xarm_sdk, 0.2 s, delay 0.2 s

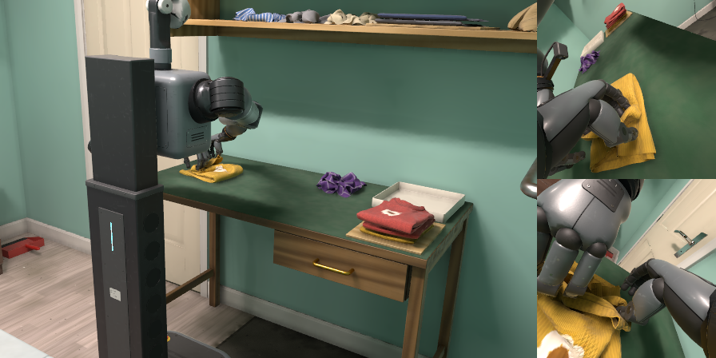R 601 252 49, 3 19 -98, 13 97 20, 32, tips 16 23 124, 26 71 125, 6 71 124, -15 72 121. L 477 248 43, 1 1 -100, -15 99 1, 32, tips 17 -22 123, 26 -71 125, 6 -71 125, -15 -72 121. Base. Camera -1134 -1156 637, 80 52 -29, 55 -84 3
right.set_servo_cartesian([600.7, 251.7, 49.4, 168.7, 0.2, 172.4])
right.set_gripper_position(286)
right.move_thumb(16.5, 22.5, 123.7)
right.move_index(25.7, 71.3, 124.6)
right.move_middle(5.6, 71.3, 124.4)
right.move_ring(-14.8, 71.8, 120.9)
left.set_servo_cartesian([476.5, 248.2, 43.3, 179.7, 0.3, -171.2])
left.set_gripper_position(287)
left.move_thumb(16.9, -22.3, 123.4)
left.move_index(25.7, -71.3, 124.6)
left.move_middle(5.6, -71.2, 124.5)
left.move_ring(-14.8, -71.8, 120.9)
base.move(0.0, 0.0, 0.0)

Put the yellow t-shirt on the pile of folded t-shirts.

right.set_servo_cartesian([600.9, 261.5, 57.3, 164.9, 0.2, 173.3])
right.set_gripper_position(314)
right.move_thumb(16.5, 20.6, 123.7)
right.move_index(25.5, 73.3, 124.6)
right.move_middle(5.6, 73.1, 124.3)
right.move_ring(-14.5, 73.7, 120.8)
left.set_servo_cartesian([476.0, 257.6, 51.4, 179.6, 0.3, -171.2])
left.set_gripper_position(318)
left.move_thumb(16.9, -20.2, 123.4)
left.move_index(26.4, -73.2, 124.7)
left.move_middle(5.6, -72.9, 124.5)
left.move_ring(-15.4, -73.6, 120.9)
base.move(0.0, 0.2, 0.0)
